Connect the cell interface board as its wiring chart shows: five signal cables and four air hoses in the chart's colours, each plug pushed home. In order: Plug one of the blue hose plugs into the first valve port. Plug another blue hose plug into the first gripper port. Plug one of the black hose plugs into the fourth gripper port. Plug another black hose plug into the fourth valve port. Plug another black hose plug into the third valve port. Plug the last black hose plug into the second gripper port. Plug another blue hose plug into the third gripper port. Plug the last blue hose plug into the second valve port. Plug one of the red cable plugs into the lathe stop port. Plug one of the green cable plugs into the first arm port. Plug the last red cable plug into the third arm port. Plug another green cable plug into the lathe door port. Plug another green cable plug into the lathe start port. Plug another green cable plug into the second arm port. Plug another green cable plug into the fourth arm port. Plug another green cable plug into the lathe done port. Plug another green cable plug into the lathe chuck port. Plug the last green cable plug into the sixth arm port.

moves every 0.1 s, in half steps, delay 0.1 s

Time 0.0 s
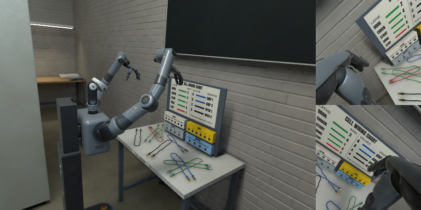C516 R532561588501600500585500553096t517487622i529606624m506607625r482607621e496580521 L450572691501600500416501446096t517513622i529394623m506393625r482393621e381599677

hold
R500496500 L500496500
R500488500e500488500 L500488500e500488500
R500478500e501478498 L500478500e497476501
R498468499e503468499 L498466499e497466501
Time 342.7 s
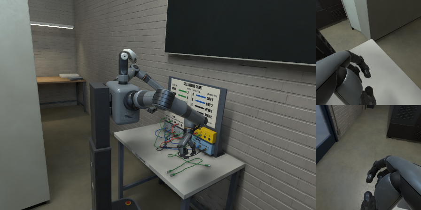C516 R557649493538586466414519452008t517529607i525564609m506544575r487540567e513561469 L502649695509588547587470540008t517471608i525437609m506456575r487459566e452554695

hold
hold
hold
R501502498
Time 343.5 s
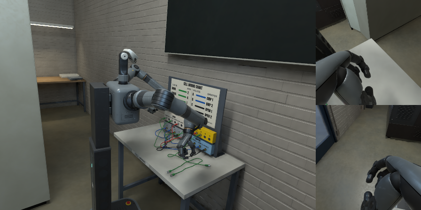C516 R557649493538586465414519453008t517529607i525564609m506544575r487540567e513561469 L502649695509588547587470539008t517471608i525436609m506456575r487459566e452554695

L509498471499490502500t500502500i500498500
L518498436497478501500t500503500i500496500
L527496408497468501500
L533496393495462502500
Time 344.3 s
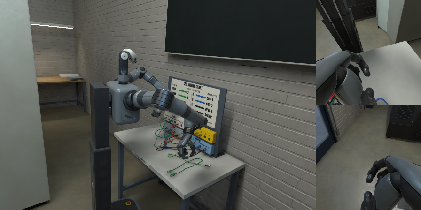C516 R557649493538586465414519453008t517529607i525564609m506544575r487540567e513560469 L510648664490590543567474570013t517474608i526433609m506456575r487459566e468557689

L532508384494458500500
L534512384494458500500
L534514384492460499500
L531518386492460499500
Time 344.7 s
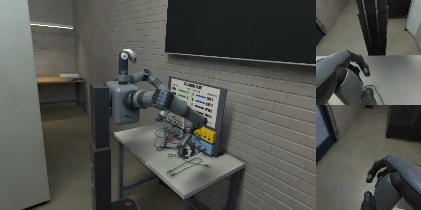C516 R557649493538586465414519453008t517529607i525564609m506544575r487540567e513561469 L517650638476591534542479588013t517474608i526433609m506456575r487459566e479562683

L530522387493458497500
L530526387493458497500e536522467
L530528387493460495500e534522466
L530530389493460495500e533526465
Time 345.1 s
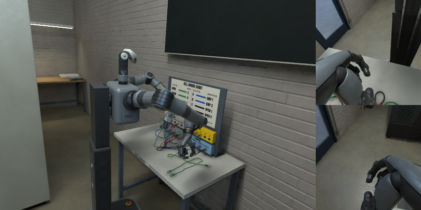C516 R557649493538586465414519453008t517529607i525564609m506544575r487540567e513561469 L523654613467592520514483598013t517474608i526433609m506456575r487459566e487567676

L532534390493460495500
L531538392493460495500
L529542391493460495500
L528544393496460494500
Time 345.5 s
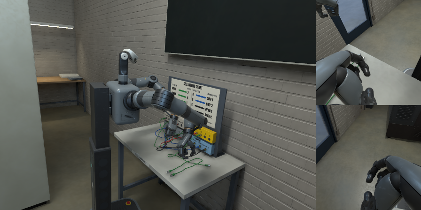C516 R557649493538586465414519453008t517529607i525564609m506544575r487540567e513561469 L530661588465593506484487598013t517474608i526433609m506456575r487459566e495574667

L526546392496460494500
L526548392494462493500
L528550395495462492500
L526550399497462492500
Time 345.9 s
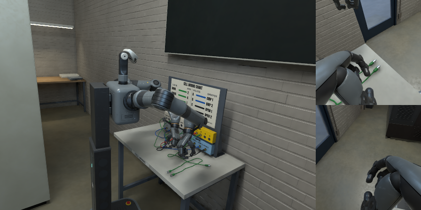C516 R557649493538586465414519453008t517529607i525564609m506544575r487540567e513561469 L536671564467594493456491590013t517474608i526433609m506456575r487459566e502580653

L524558411497466492500
L520566426496472494500
L510564457498484495500
L503554486
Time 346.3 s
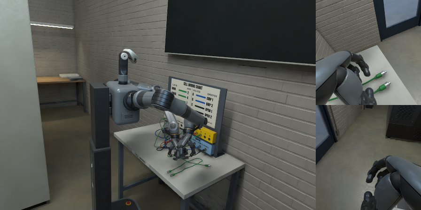C516 R557649493538586465414519453008t517529607i525564609m506544575r487540567e513561469 L541684544472595483436495576013t517474608i526433609m506456575r487459566e505589636

L501532503
hold
hold
hold
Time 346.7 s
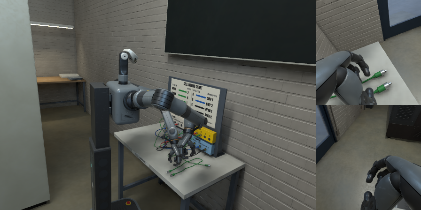C516 R557649493538586465414519453008t517529607i525564609m506544575r487540567e513561469 L542691542474595482434496575013t517474608i526433609m506456575r487459566e504595633

L488522491491496490500
L477544482481492482500
L475550486482494485500
L488542493488496491500
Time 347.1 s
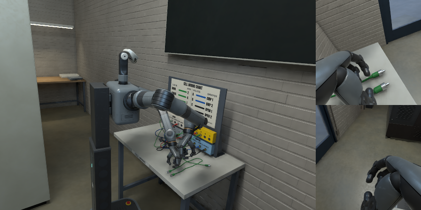C516 R557649493538586465414519453008t517529607i525564609m506544575r487540567e513561469 L540696540481595476432505573013t517474608i526433609m506456575r487459566e502602636

L495536496495498496500
L497530497
L499518497
hold
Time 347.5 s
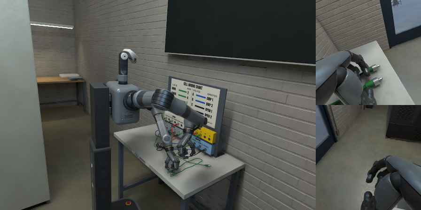C516 R557649493538586465414519453008t517529607i525564609m506544575r487540567e513561469 L538704539485594471431511571013t517474608i526433609m506456575r487459566e496615638

hold
L498500506502500501500t500498500i500503500
L497500507505500504500t500495500i500505500
L498500506506500507500t500496500
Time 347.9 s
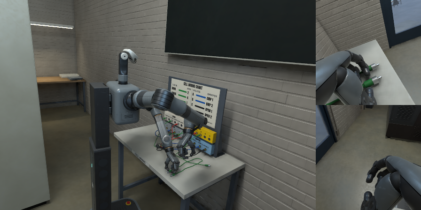C516 R557649493538586465414519453008t517529607i525564609m506544575r487540567e513561469 L538705540485595471431511571012t517474607i526433609m506456575r487459566e496615637

L499502502506500507500i500505500
L499502502506500507500t500499500i500505500
L497500501506500507500t500499500i500505500
L499500504507500505500t500498500i500505500
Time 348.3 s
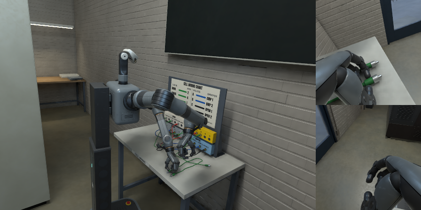C516 R557649493538586465414519453008t517529607i525564609m506544575r487540567e513561469 L537705540481595475430504572005t517469607i525440609m506456575r487459566e499611635

L499500504507500505500t500497500i500499500
L499502504506500507500t500498499i500503498
L499502502506500507500m500500498r500500499
L499502502t500498499i499505498m500500497r500500498
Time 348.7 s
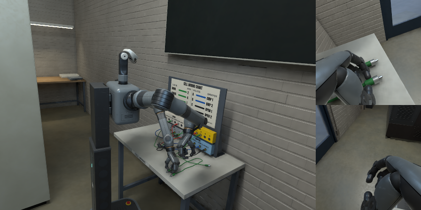C516 R557649493538586465414519453008t517529607i525564609m506544575r487540567e513561469 L537705541476595480430498572002t517468608i525441609m506456575r487459566e501606632

hold
Lt501497499i500504499r500500498
Lm500500499
hold
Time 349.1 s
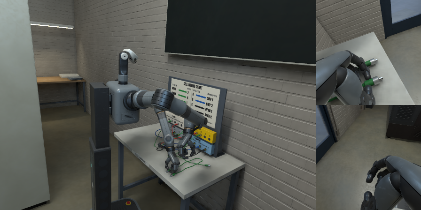C516 R557649493538586465414519453008t517529607i525564609m506544575r487540567e513561469 L537705541475595481430496572002t517468607i525443608m506456572r487459564e501605630

hold
hold
L498480499
L499458502
L502436501t501495499i500504499
